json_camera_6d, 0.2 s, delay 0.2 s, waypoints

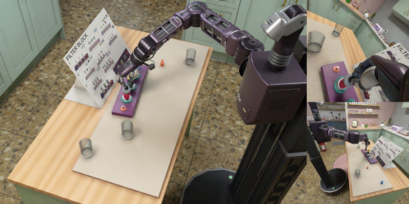R -117 -79 1473, -4 68 74, -94 23 -26, 5, tips 13 29 105, 20 47 106, 5 48 105, -8 33 55, -18 33 50. Base. Camera 1168, 4 -68 -74
{"arm": {"position": [-0.117, -0.079, 1.473], "rotation": [0.339, 0.701, -0.627, -0.940, 0.226, -0.255], "gripper": 0.005, "thumb": [0.013, 0.029, 0.105], "index": [0.020, 0.047, 0.106], "middle": [0.005, 0.048, 0.105], "ring": [-0.008, 0.033, 0.055], "little": [-0.018, 0.033, 0.050]}, "base": [0.000, 0.000, 0.000]}

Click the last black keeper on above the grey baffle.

{"arm": {"position": [-0.117, -0.079, 1.473], "rotation": [0.345, 0.700, -0.625, -0.938, 0.234, -0.255], "gripper": 0.000, "thumb": [0.013, 0.034, 0.105], "index": [0.020, 0.042, 0.106], "middle": [0.005, 0.043, 0.105], "ring": [-0.008, 0.034, 0.055], "little": [-0.018, 0.032, 0.049]}, "base": [0.000, 0.000, 0.000]}
